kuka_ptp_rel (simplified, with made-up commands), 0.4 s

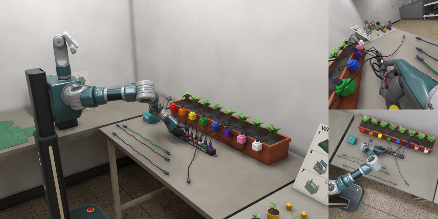R joints 100 41 -132 97 -134 96 29, 601 -355 65, 74 -38 -56, -50 -86 -7, 0, tips 15 36 106, 27 56 108, 7 45 62, -10 44 56, -22 42 50. Torso joints 626. Base. Camera -434 -1708 836, 51 78 -35, 83 -56 -4

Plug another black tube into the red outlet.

PTP_REL {A1 0.22, A2 6.08, A3 4.54, A4 1.54, A5 1.68, A6 -6.56, A7 -3.95}
SET_torso({t1 1.0})
